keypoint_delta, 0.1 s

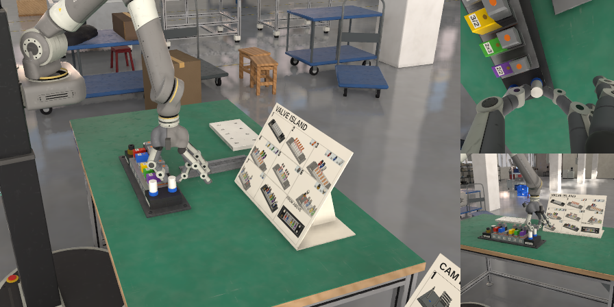R -178 718 1366, 0 100 1, 100 0 2, 19, tips 0 -23 175, 30 110 168, 0 19 177, -30 111 168. Base. Camera 809, 0 42 91, 100 0 0

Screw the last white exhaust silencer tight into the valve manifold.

R500500501517500509483500487t500511496i500492505m500486495r500492505 B500500500
